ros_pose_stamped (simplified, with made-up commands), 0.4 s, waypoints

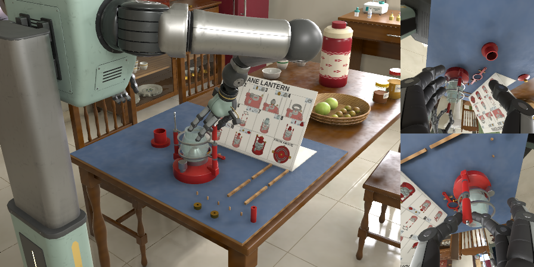R 472 -102 220, 10 42 -90, -96 28 3, 12, tips 0 -16 144, 23 78 145, 0 14 146, -23 82 144. L 429 274 267, 13 -35 -93, 94 34 0, 80, tips 0 49 145, 23 -48 147, 0 -48 147, -23 -48 147. Base. Camera -575 -951 863, 68 59 -44, 65 -76 -3
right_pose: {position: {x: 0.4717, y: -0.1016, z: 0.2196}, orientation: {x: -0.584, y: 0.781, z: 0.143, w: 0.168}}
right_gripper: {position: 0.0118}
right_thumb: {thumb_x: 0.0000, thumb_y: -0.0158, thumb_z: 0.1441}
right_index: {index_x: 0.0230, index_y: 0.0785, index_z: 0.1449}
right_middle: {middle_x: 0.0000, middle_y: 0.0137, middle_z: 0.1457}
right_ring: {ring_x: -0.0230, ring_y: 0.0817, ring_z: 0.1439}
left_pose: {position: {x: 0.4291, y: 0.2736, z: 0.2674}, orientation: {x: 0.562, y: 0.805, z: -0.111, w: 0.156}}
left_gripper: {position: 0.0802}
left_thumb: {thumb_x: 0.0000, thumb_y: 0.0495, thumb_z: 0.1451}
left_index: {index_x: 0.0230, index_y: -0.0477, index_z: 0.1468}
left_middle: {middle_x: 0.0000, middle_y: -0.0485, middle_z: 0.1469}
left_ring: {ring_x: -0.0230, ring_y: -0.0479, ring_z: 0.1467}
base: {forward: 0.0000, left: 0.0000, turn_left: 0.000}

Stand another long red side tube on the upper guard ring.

right_pose: {position: {x: 0.4708, y: -0.1018, z: 0.2037}, orientation: {x: -0.584, y: 0.780, z: 0.143, w: 0.172}}
right_gripper: {position: 0.0000}
right_thumb: {thumb_x: 0.0000, thumb_y: -0.0034, thumb_z: 0.1394}
right_index: {index_x: 0.0230, index_y: 0.0787, index_z: 0.1449}
right_middle: {middle_x: 0.0000, middle_y: -0.0046, middle_z: 0.1375}
right_ring: {ring_x: -0.0230, ring_y: 0.0814, ring_z: 0.1441}
left_pose: {position: {x: 0.4288, y: 0.2734, z: 0.2676}, orientation: {x: 0.562, y: 0.805, z: -0.111, w: 0.156}}
left_gripper: {position: 0.0805}
left_thumb: {thumb_x: 0.0000, thumb_y: 0.0496, thumb_z: 0.1450}
left_index: {index_x: 0.0230, index_y: -0.0477, index_z: 0.1467}
left_middle: {middle_x: 0.0000, middle_y: -0.0481, middle_z: 0.1470}
left_ring: {ring_x: -0.0230, ring_y: -0.0483, ring_z: 0.1467}
base: {forward: -0.0002, left: 0.0000, turn_left: 0.000}
